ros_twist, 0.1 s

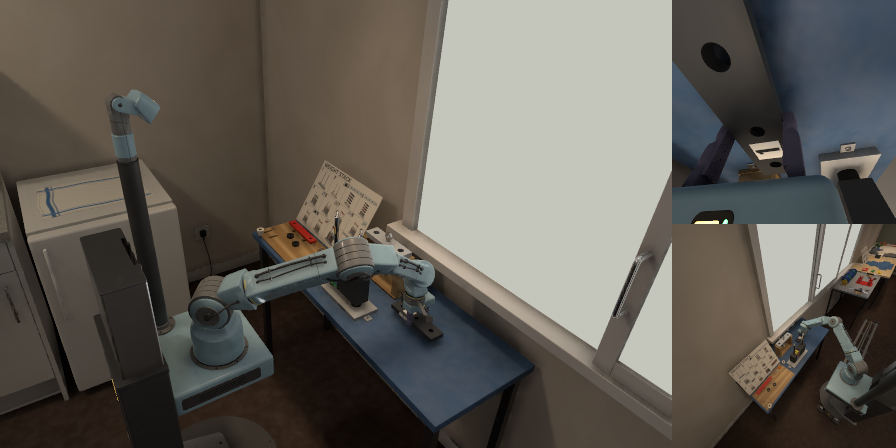R 648 -177 36, -2 0 -100, -100 1 2, 55. Base. Camera -248 -1043 1108, 48 72 -50, 84 -54 3

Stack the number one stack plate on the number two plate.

twist: {linear: {x: -0.036, y: 0.121, z: 0.197}, angular: {x: 0.00, y: 0.00, z: 0.00}}
gripper: {position: 0.015}
cmd_vel: {linear: {x: 0.000, y: 0.000}, angular: {z: 0.00}}
